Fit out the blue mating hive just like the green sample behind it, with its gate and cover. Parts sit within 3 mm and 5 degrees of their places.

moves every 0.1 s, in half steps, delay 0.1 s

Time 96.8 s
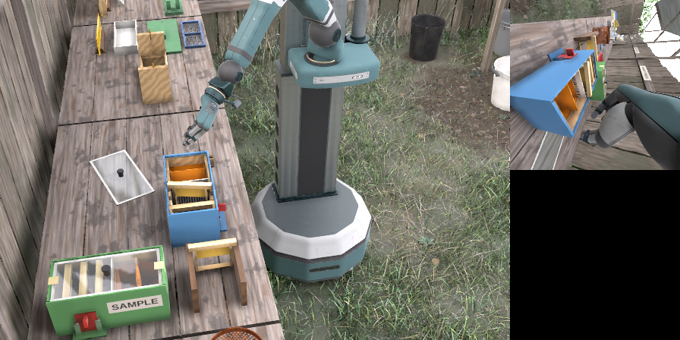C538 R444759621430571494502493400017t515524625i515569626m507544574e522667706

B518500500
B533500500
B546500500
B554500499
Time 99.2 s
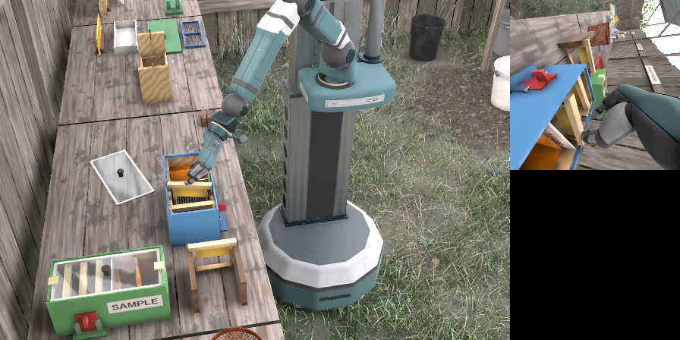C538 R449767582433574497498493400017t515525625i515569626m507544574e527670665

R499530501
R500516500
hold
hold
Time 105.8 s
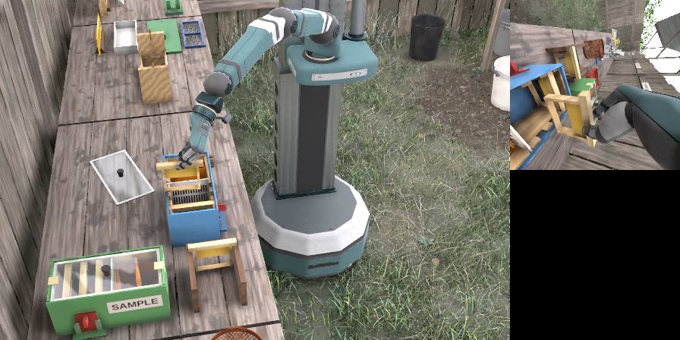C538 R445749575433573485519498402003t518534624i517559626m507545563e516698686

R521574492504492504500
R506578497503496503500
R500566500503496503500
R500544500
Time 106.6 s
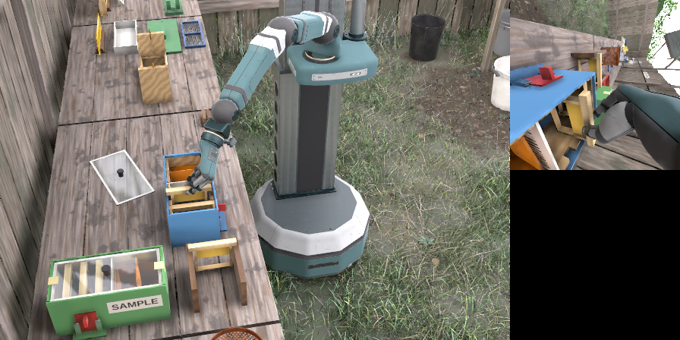C538 R449769574431571484525503403003t518534624i517559626m507545563e517704683

hold
R503506500499500499500
R504512498
R504514498499500499500
R504514498
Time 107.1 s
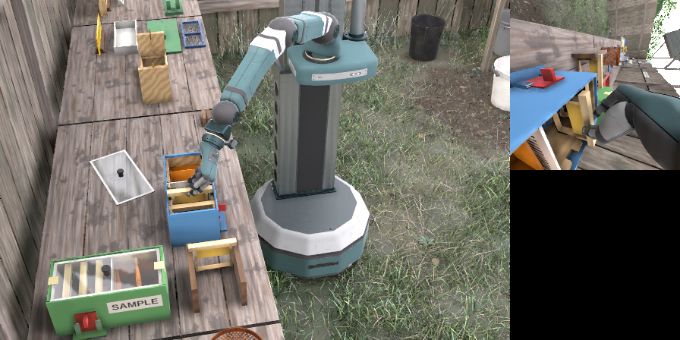C538 R449771573431571484525502403003t518534624i517559626m507545563e517704683

R503516500
R501516501
R500512500499502499500
R500510500496502499500
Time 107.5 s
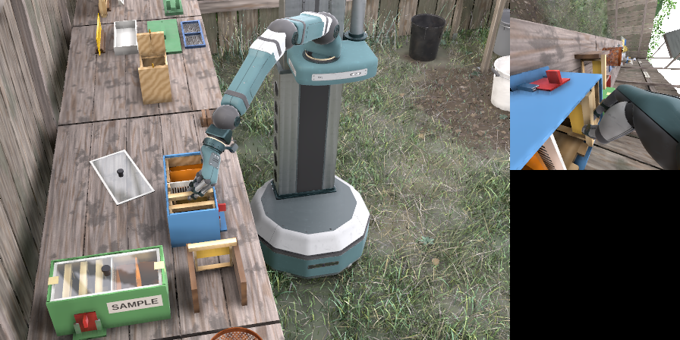C538 R450774573432571484525502403003t518534624i517559626m507545563e517706682

R499508501493502499500
R499506501493504499500
R501506501493502499500
R501506501494502500500t500512497i501487496
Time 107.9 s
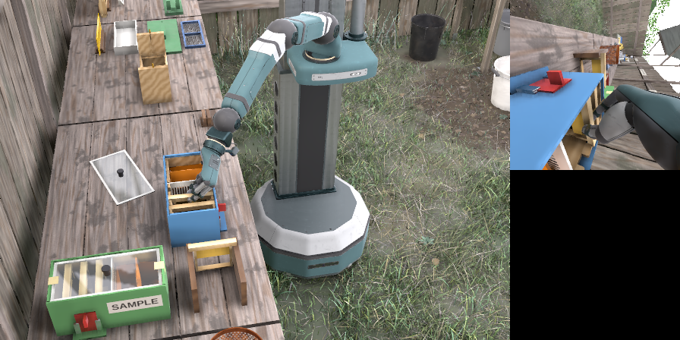C538 R450776573432571482523497403003t518534624i517559626m507545563e516706683

Rt500504499i500496499
Rt500499500i500501500
Rt501497500i500503500
Rt501497500
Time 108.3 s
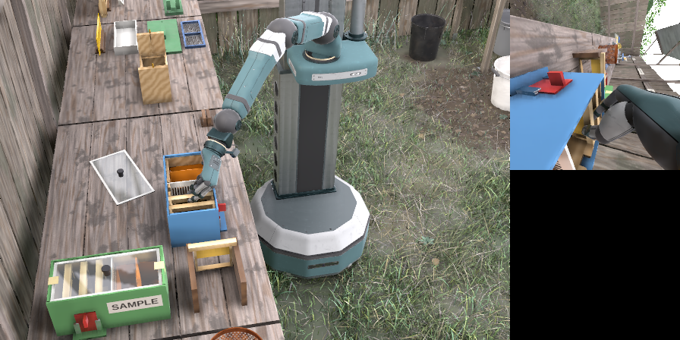C538 R450776574432571481522495403006t517532625i517561626m507545563e517705683

hold
Rt500499500i500502500m500500502
R500500500t498500500i499501500m500499506
hold
Rm500500506
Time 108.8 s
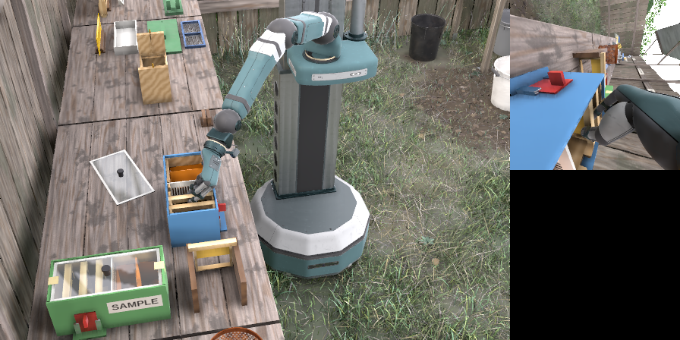C538 R450777574432571481522495403009t518530625i517563626m507545564e516705683

R499500501t499500500
Rm499501503
Rm499500502
Ri499500500m500500502
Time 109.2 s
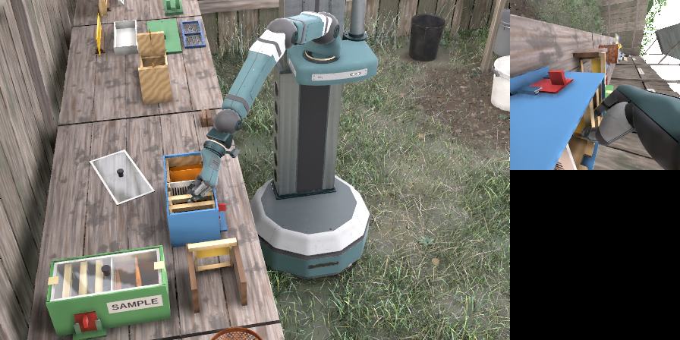C538 R450777574432571481522495403009t516530625i516563626m506544572e516705683

hold
Ri499500499m500500502
hold
R501496501m500499501
R501478501
R500460503
R505454518
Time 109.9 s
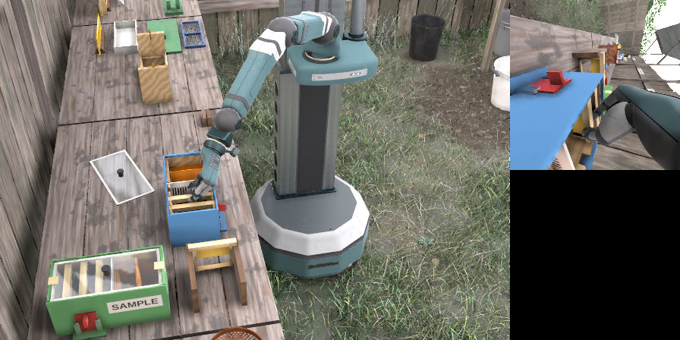C538 R450775574432571481522495403009t516530625i515563625m506544574e517704683

R510458536501502499500t499494499i500506500
R519472566504502498500
R524488590506502500500t500496500
R525494594506502500500
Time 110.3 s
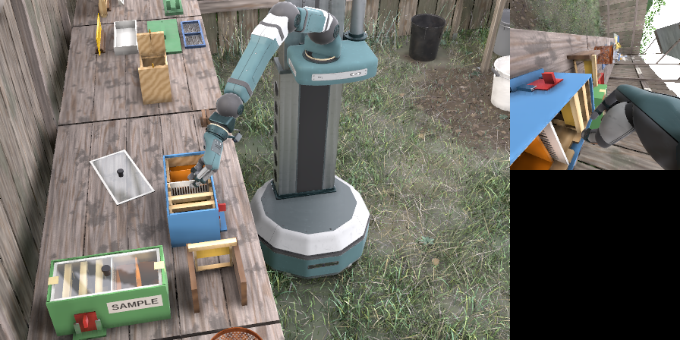C538 R452767582432571482521496402015t515526624i515567625m506543574e519691689

R522496583506502500500
R515498560
R509500541
R504500522503500500500
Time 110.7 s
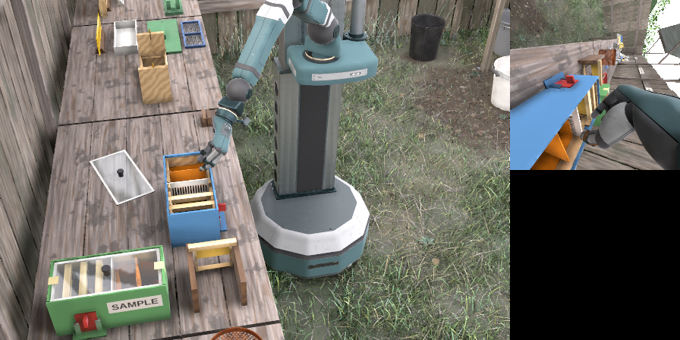C538 R457765599431571485520499402017t515525624i515569625m506543574e523677698

hold
hold
hold
B503500500
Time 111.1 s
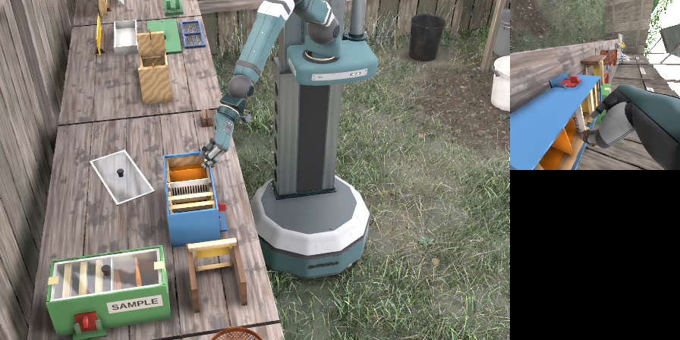C538 R458765602431571486520500402017t515525624i515569625m506543574e523676699

B511500500
B522500500
B534500499
B545500499
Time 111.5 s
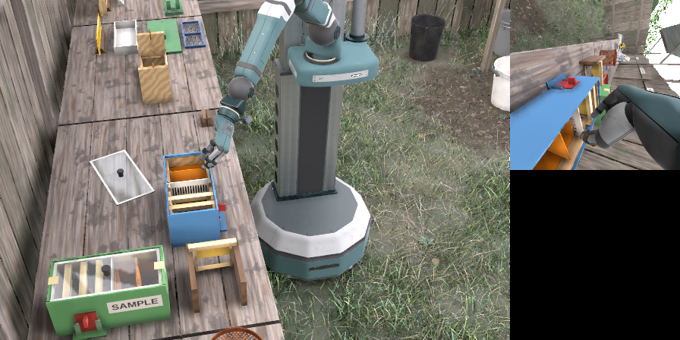C538 R458765599431571486520500402017t515525624i515569625m506543574e524676695

B553500499
B559500499
B563500499
B565500499
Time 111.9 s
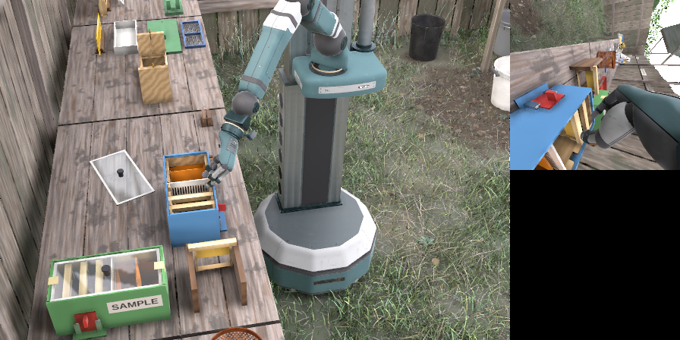C538 R462765576431571486520500402017t515525624i515569625m506543574e528676673

B565500499
B562500499
B556500499
B549500499
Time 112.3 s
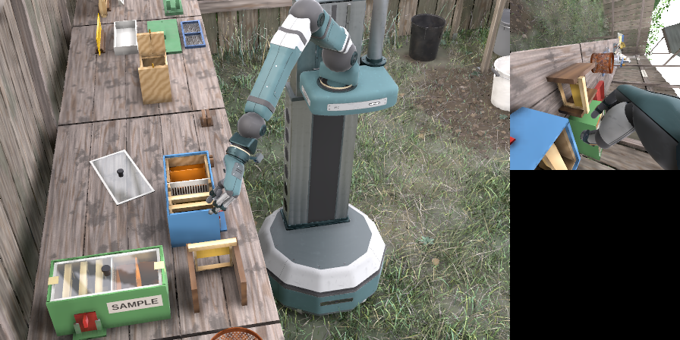C538 R467766552431571486520500402017t515525624i515569625m506543574e533676646

B540500499
B530500499
B519500499
hold
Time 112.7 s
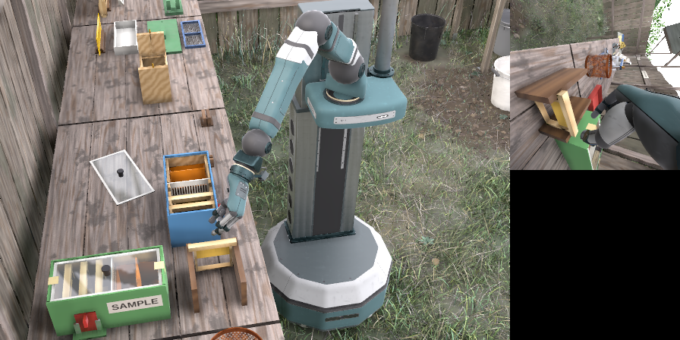C538 R470766531431571487519501402017t515525624i515569625m506543574e536676628

hold
hold
hold
hold
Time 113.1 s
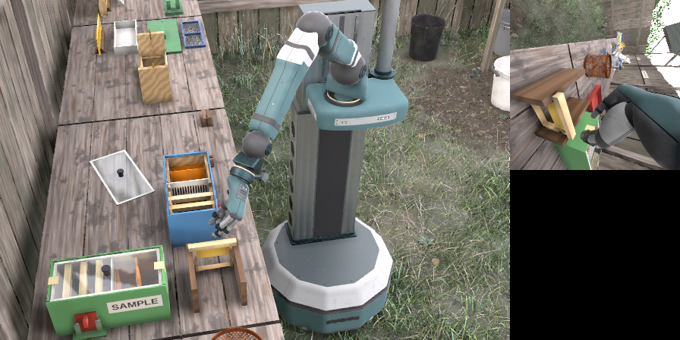C538 R470765530431571487519500402017t515525624i515569625m506543574e536676626

hold
hold
hold
hold
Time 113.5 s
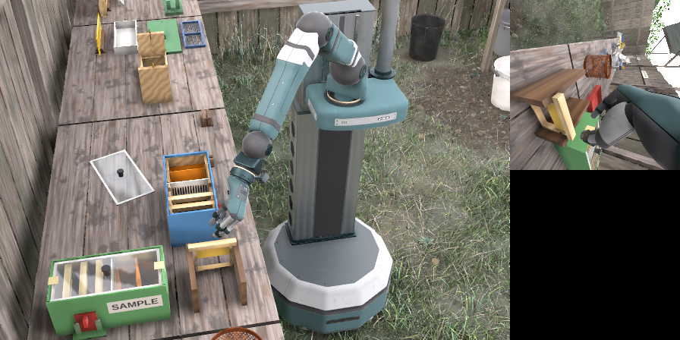C538 R470765529431571487519500402017t515525624i515569625m506543574e536676626

hold
R496520499
R491540498
R490550499500502500500
R493550499t500501500i500501500
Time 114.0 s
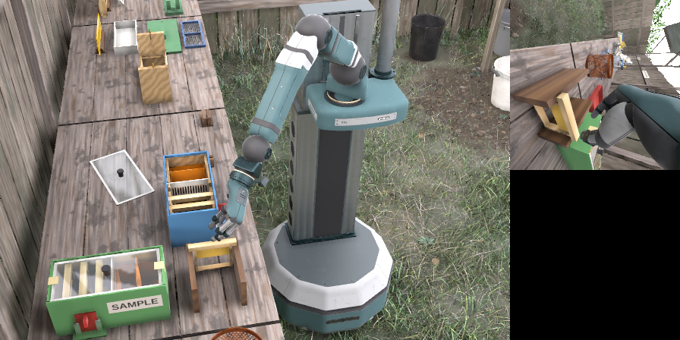C538 R469770529431571487519500402017t515525624i515569625m506543574e535678625

R497542500t500505499i500497499m500500499
R500530500t500502500i500498500m499500500
R500516500t500504499i500497500m500500499
Rt500508498i501493499m500500497
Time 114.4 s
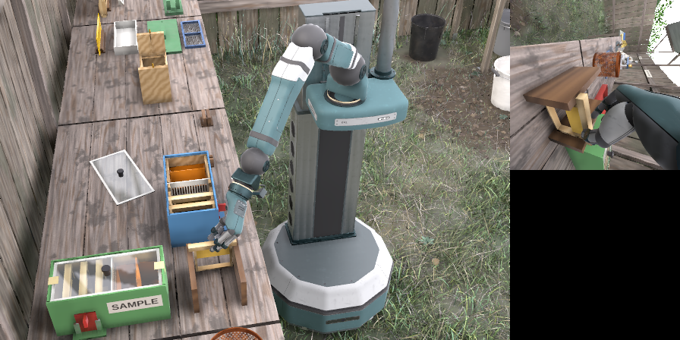C538 R468779529431572487519500402013t516527624i515567625m506543574e533683622

Rt500499500i500501500m500500501
Ri499502501
Rm500500502
Rt500502501i500497501
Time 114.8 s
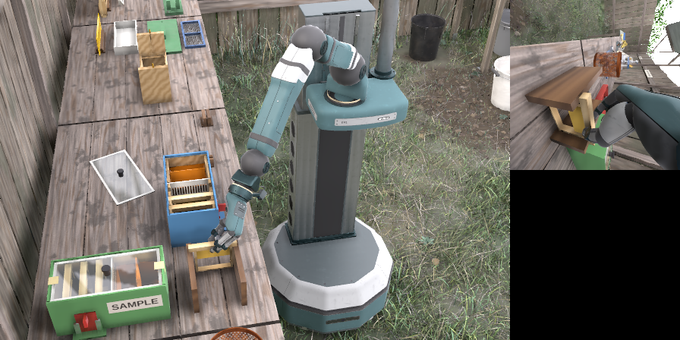C538 R468779529431571487519500402011t515529624i516566625m506543574e533683621

Ri500494500
Rt500505500i501493499
Rt500505500i501493500
Rt500505500i501494500
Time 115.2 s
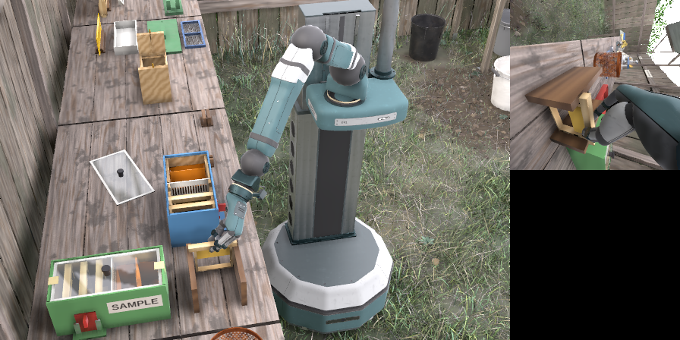C538 R468779529431571487519500402007t516531625i515562626m506543574e533683621

Rt500502499i500498499
Rt500508497i501493496m500500498
Rt501514495i502487495m500500497
Rt501515495i502486495m500500497
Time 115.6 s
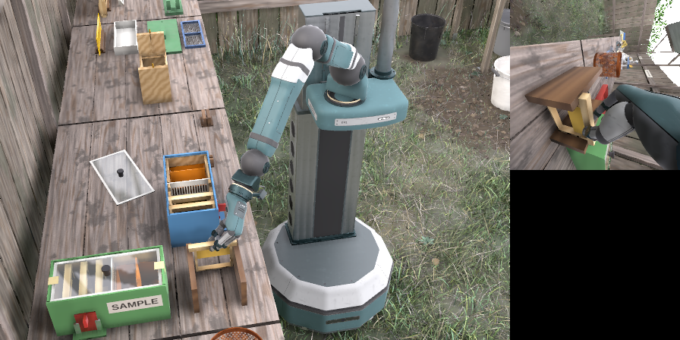C538 R468779529431571487519500402005t516532625i516560626m506543574e533683621

Ri502486495m500500497
Rm500500497
Rm500500497
Rm500500497
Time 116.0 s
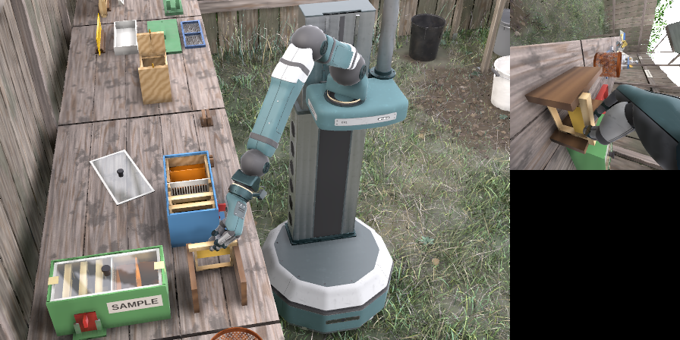C538 R468779529431571487519500402003t515534624i516559625m506544570e533683621

R500490500
R500470500m500500497
R501446501
R501426501m500500497
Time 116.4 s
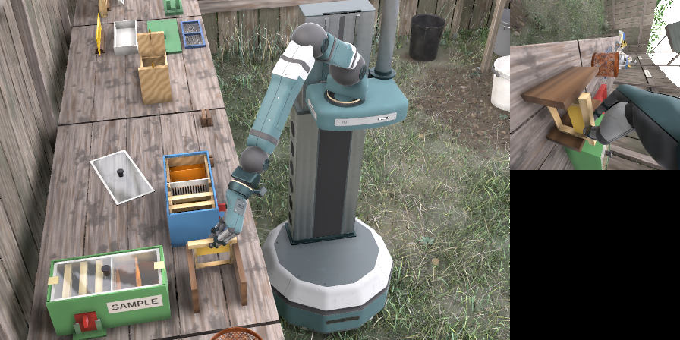C538 R468775529431571487519500402003t515534624i516559625m507544566e533682622

R497410497
R491394492
R479398484m500501498
R466418472500502500500
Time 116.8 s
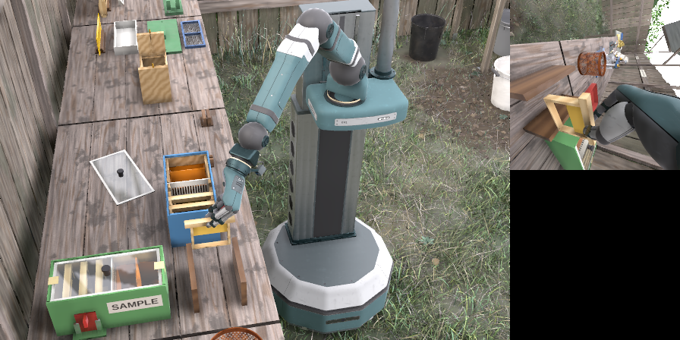C538 R467755528431571487518500402003t515534624i516559625m507544564e537674628

R463440467
R470460473500502500500
R482474484
hold
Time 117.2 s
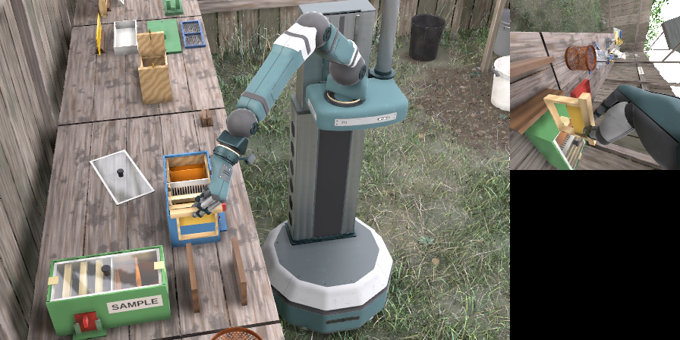C538 R460743522431572488517500401003t515534624i516559625m507545562e535676627

R499498499
hold
hold
B497500500
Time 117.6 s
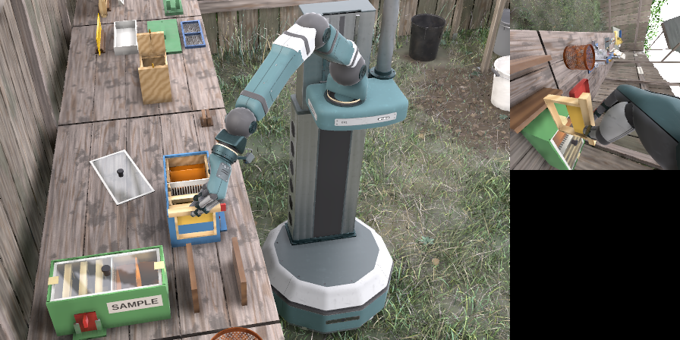C538 R460742522431571488517500401003t515534624i516559625m507545562e535677627

B488500500
B476500500
B464500500
B454500501
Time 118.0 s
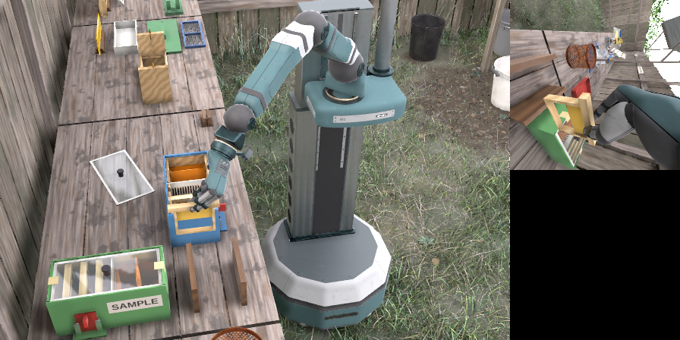C538 R458742528431571488517500401003t515534624i516559625m507545562e534677632

B446500501
B440500501
B436500501
B436500501
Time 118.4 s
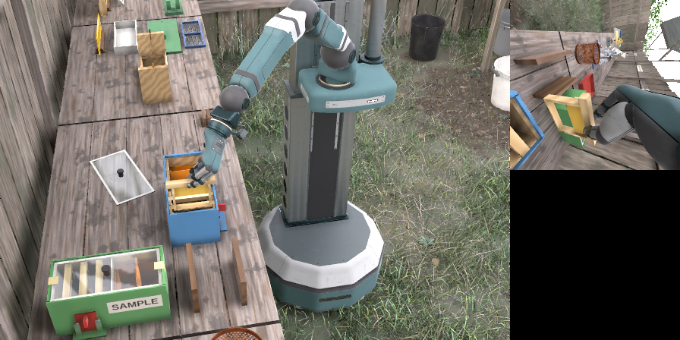C538 R454742552431571488517500401003t515534624i516559625m507545562e530677654

B439500501
B444500501
B451500501
B461500501
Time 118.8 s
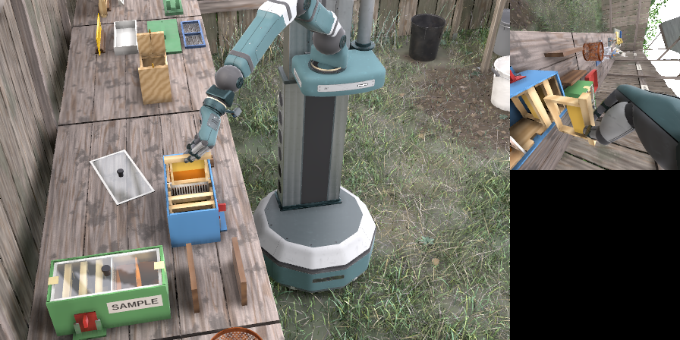C538 R450742577431571488517500402003t515534624i516559625m507545562e525677680

B472500501
B485500500
hold
hold
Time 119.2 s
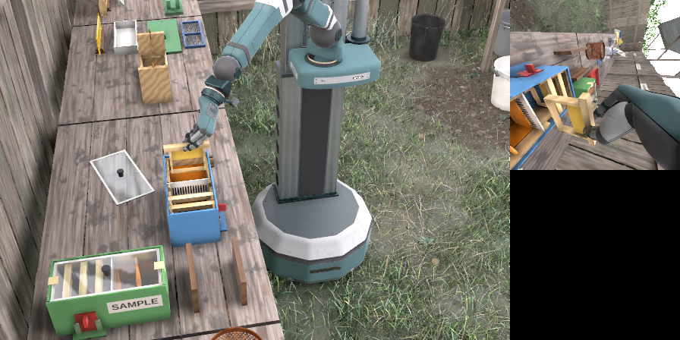C538 R449742588431571488518500402003t515534624i516559625m507545562e523677692

hold
hold
hold
hold
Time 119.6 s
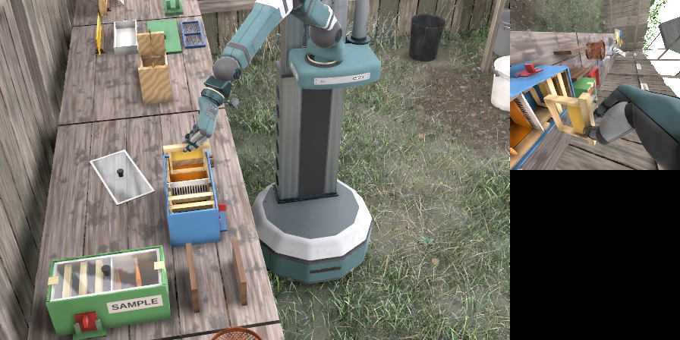C538 R448742587431571488518500402003t515534624i516559625m507545562e523677692

R499518489499500499500
R501540482
R499568480499500499500
R499582486499500499500
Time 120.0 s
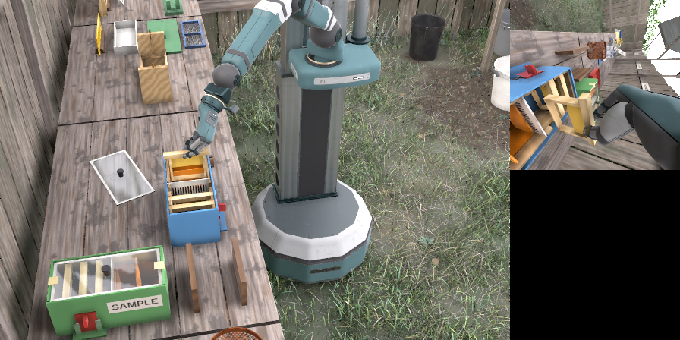C538 R448748584432572487517499402003t515534624i516559625m507545562e522679690

R501584493
R501576499
R500560500
R500544500
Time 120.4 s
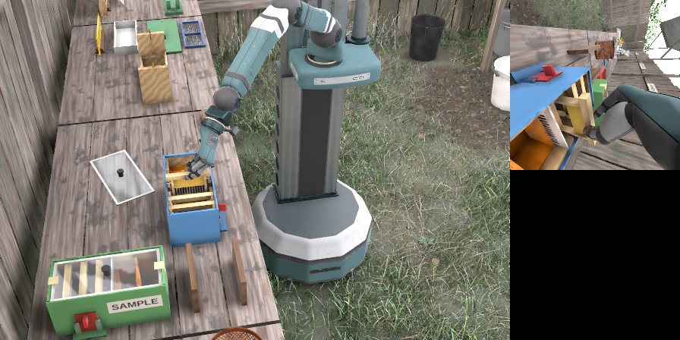C538 R448766583432572487517499402003t515534624i516559625m507545562e519687686

R500522500
hold
hold
hold
hold
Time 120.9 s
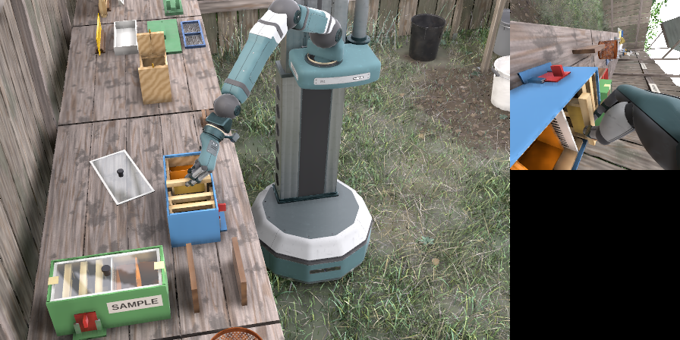C538 R448770583432572487517499402003t515534624i516559625m507545562e518689684

R500506500
R503512500
R503514500
R503514500
R500514500
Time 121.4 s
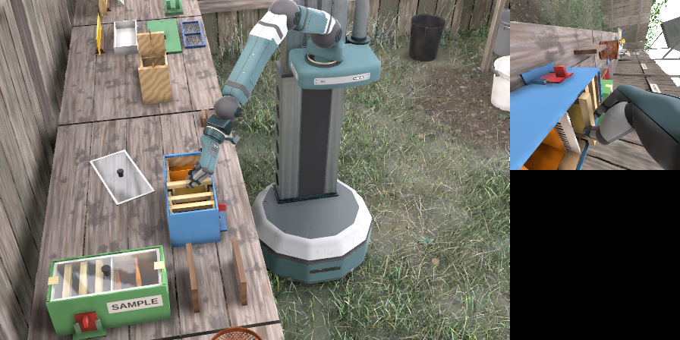C538 R449772583432572487517499402003t515534624i516559625m507545562e518690684

R500516500
R500518500
R500518500t502511497i502489497
R500512500t501504499i501496499
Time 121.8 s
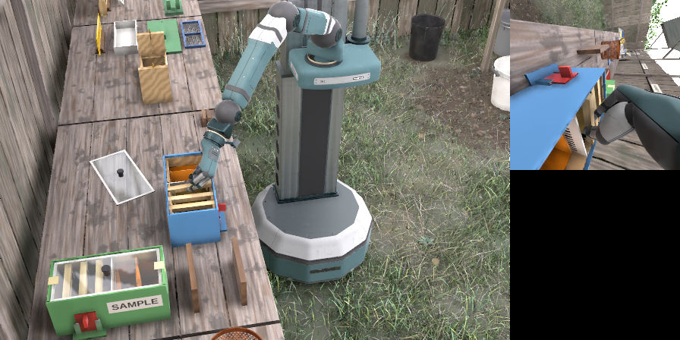C538 R449775583432572487517499402003t515534624i516559625m507545562e518692683

Rt500499500i500501500
Rt500498500i500502500
hold
hold
hold
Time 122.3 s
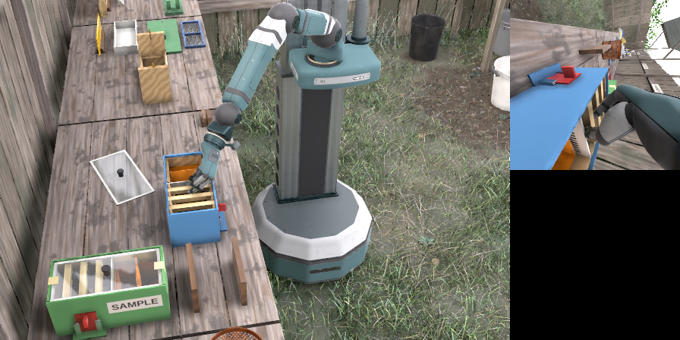C538 R449777583432572487517499402007t515531624i516562625m507545562e517693682

hold
R500482500
R500464500
R500454500
R500452500t500495500i499506500m500500502
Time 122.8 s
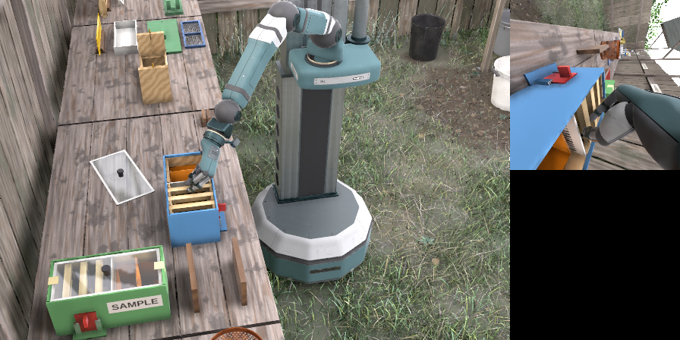C538 R449773583432572487517499402007t515531624i516562625m507545562e518691683

R500458500t500482500i499518500m500499507
R500466500t500479500i500521500m500499505
R500482500i500515500m500499507
Rm500500506
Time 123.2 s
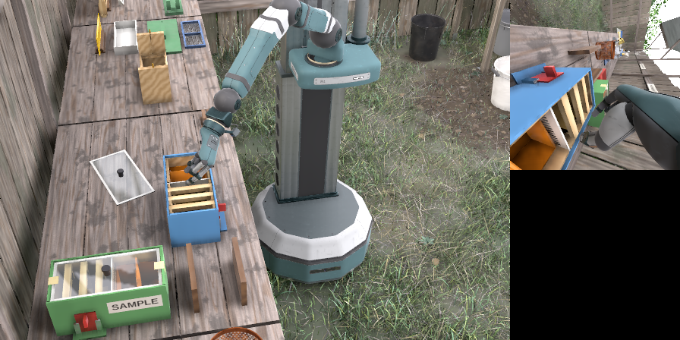C538 R449765583432572487517499402023t515521624i515573626m507544567e519687685

Rt500497500
hold
Ri500501500
Rt500498501i500504501m499500505
Rt500491501i502511501m499503521
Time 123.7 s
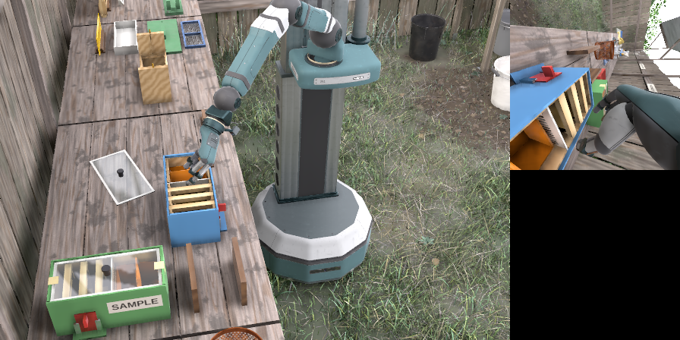C538 R449763583432572487517499402040t515509624i515584626m507544574e519686686

Rt500484500i504515500m498523542
Rt500483498i505513499m498555544
Rt500488498i504510498m499552528
Rm500538508
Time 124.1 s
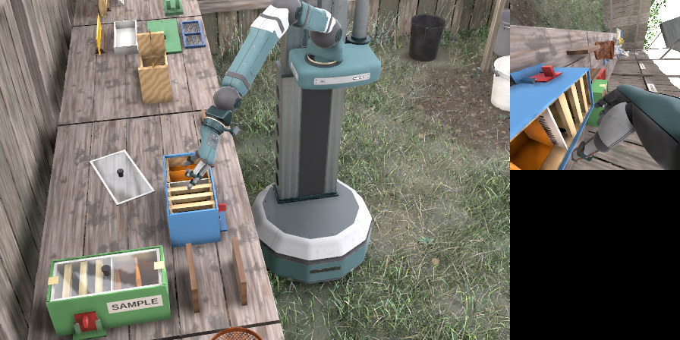C538 R449763583432572487517499402074t515494625i519600626m504566618e519686686

Rm500517500
hold
R497498503t500505501i500495500m500494499
R486498509500506494500t500511502i500488501m500489500
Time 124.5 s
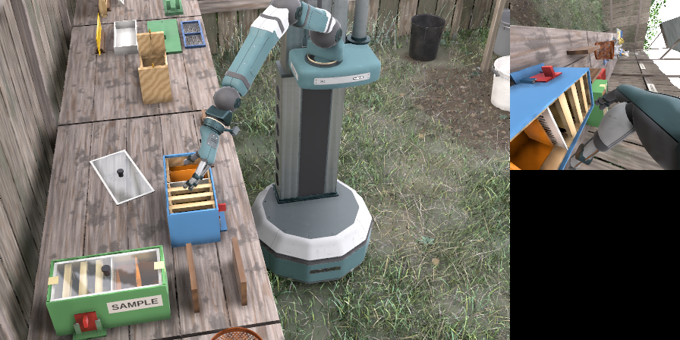C538 R449763583432572487517499402096t515488623i521604625m504605626e519686686

R471498520498514487500t500515501m500489500
R455500529495522482500t500512500i500493499m500488500
R444498538495526479500t500510500i500493499m500488500
R437498546495530476500t500511500i500490500m500488500
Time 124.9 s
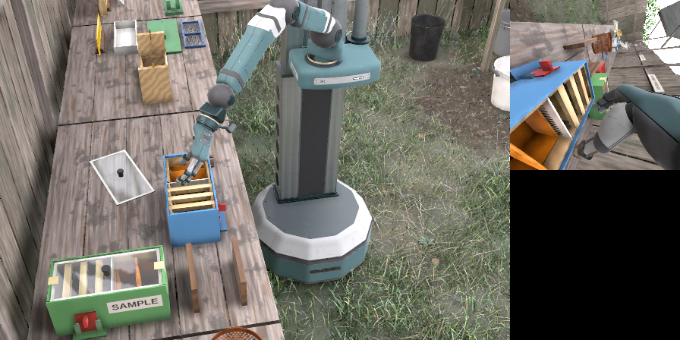C538 R443763587437577492508496400074t515503625i521592626m504592625e517687687

R434500549493532475500t500512500i500490500m500488500
R433502550493534475500t500510500i500489500m500495500
R433504553493534475500t500502500i500496500m500495500
R436506556492534476500t500502500i500495500m500497500
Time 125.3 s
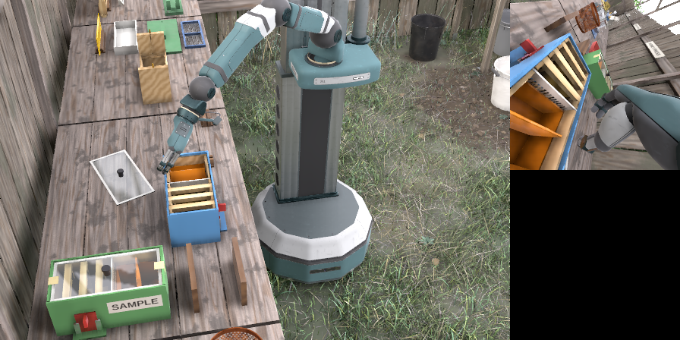C538 R430764597452588501483492402048t515516625i521579626m504578626e510690690

R438508557490534478500t500500499i500498500m500499500
R439512558490534478500t500506499i500494499m500498499
R439516558490536478500t500502500i500497500
R441522560490536478500t500507499i500495499m500496499
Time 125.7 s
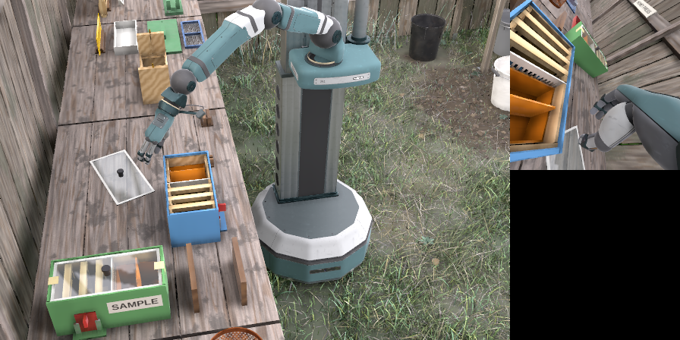C538 R417766609469595506457491410042t515518624i521574626m504575625e503693693

R442528561492536479500t500499500i500502500m500500501
R445534564491536481500t500499500m500501501
R448538563491534481500
R452540559491532483500
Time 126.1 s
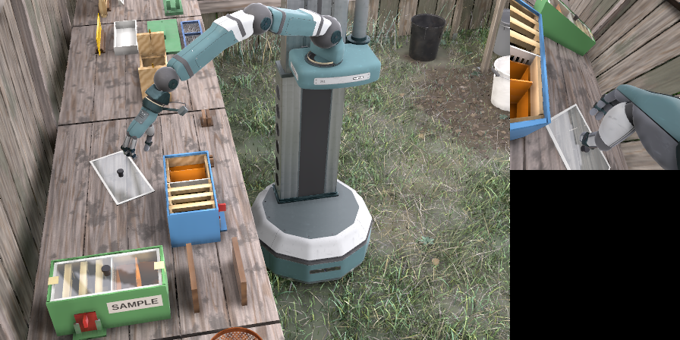C538 R406772622487599505433494426038t515520624i521573625m504574625e496699697

R459540552494528486500
R469532540494522489500
R480522528495514493500
R489510515
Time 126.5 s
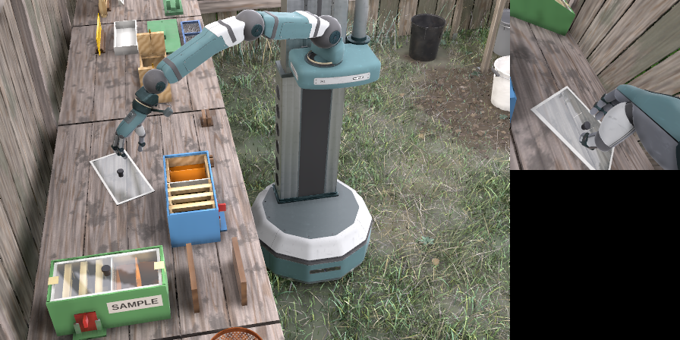C538 R397780633499600501418499442040t515520624i521574625m504574625e491706700

R497504506500502500500
hold
R500500500500500500500
hold
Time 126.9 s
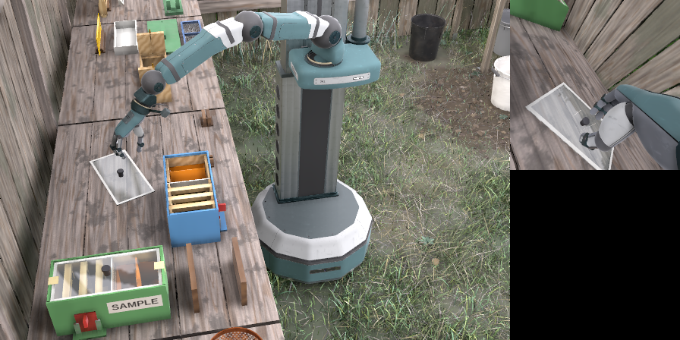C538 R396782635500600500416500445040t515520624i521574625m504574625e490707701

R500500500
B501500499
B510500492
B524500481
